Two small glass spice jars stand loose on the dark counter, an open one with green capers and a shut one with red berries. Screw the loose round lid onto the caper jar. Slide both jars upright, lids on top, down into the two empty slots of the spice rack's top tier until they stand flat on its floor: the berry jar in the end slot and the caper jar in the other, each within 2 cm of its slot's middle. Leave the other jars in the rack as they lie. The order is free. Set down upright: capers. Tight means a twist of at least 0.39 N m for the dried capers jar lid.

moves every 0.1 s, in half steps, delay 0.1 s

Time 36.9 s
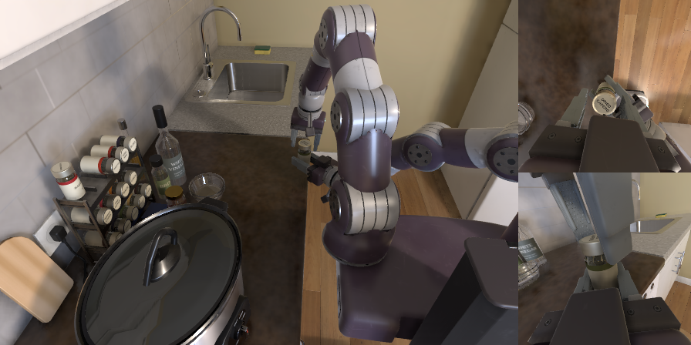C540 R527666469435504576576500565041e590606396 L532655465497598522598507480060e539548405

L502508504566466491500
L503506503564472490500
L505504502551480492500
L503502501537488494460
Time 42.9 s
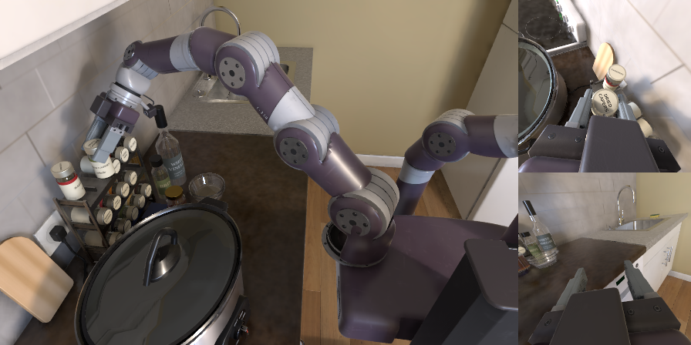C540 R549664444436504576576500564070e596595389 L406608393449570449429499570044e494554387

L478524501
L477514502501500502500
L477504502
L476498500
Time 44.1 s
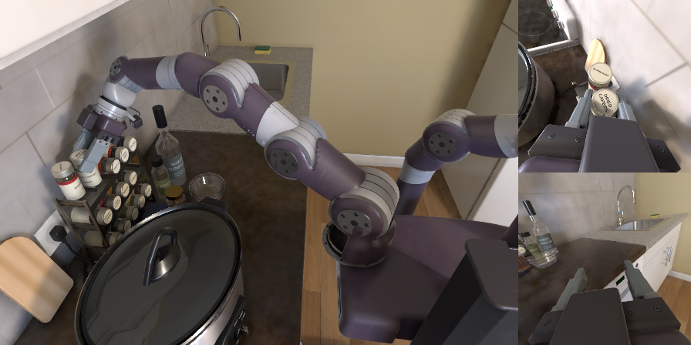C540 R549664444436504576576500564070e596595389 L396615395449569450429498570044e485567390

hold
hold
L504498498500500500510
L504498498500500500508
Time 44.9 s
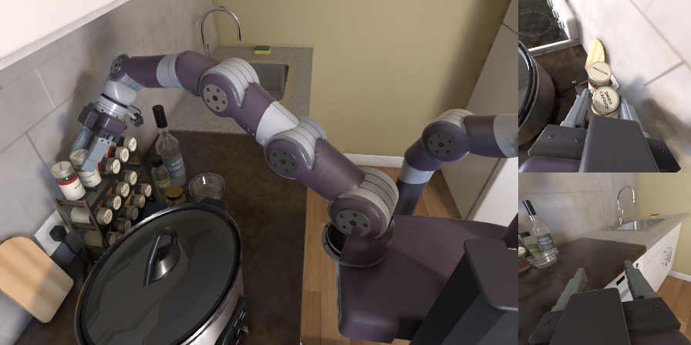C540 R548664444436504576576500564070e596595389 L397614396449569450429498570052e486566390

L541468516
L555472510
L574478499
L584482490
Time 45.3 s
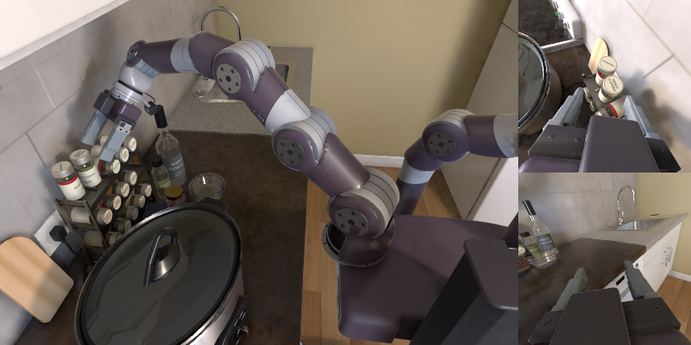C540 R548664444436504576576500564070e596595389 L407608400448569450429497570075e493558390

L585484489
L573488491
L552492493
L528494494
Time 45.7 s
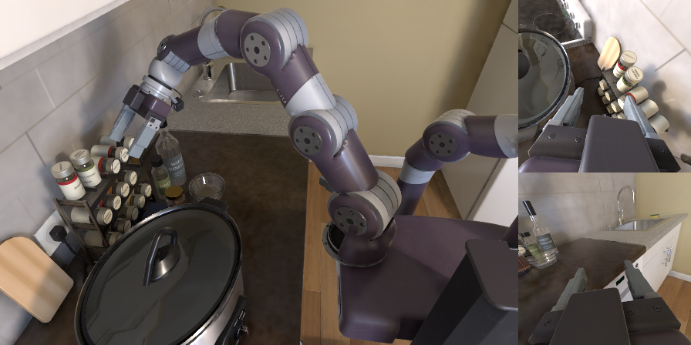C540 R549664444436504576576500564070e596595389 L424605398447569450429497570075e505545386

hold
L503498497
hold
hold
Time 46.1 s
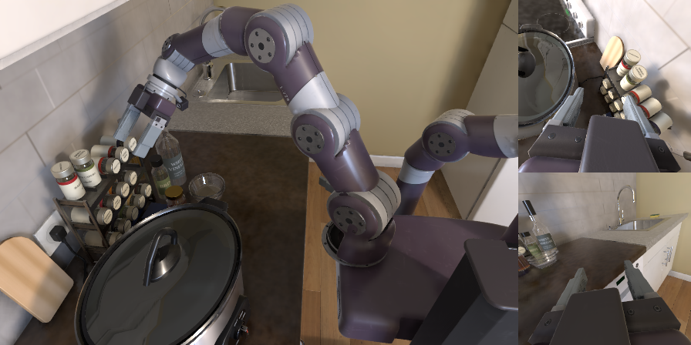C540 R548664444436504576576500564070e596595389 L425605398448569449429497570075e508543385

hold
hold
hold
L503496497
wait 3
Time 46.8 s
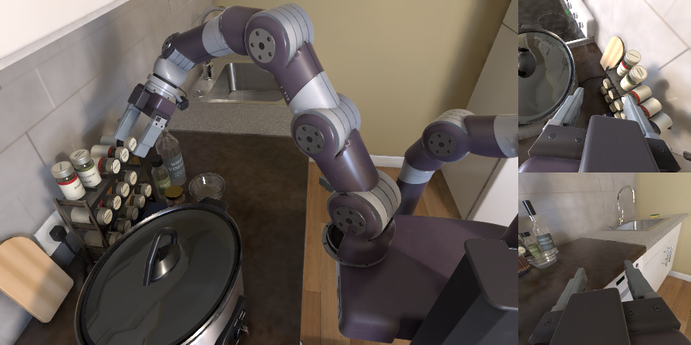C540 R548664444436504576576500564070e596595389 L426604397448569449429497570075e508543385

hold
hold
hold
hold
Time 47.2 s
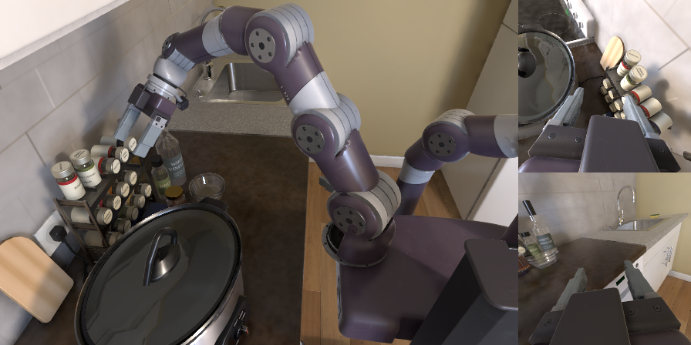C540 R548664444436504576576500564070e596595389 L426604397448569449429497570075e508543385

hold
hold
hold
hold
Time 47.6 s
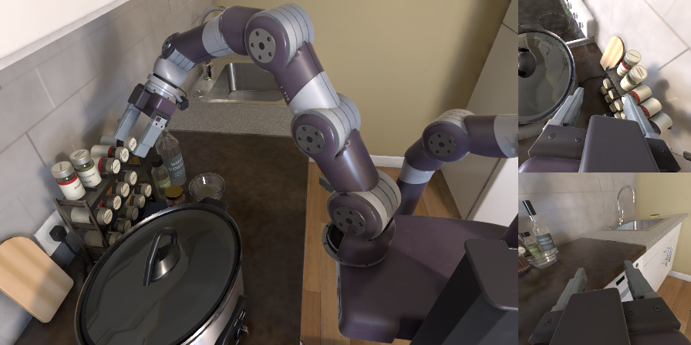C540 R548664444436504576576500564070e596595389 L426604397448569449429497570075e508543385

done
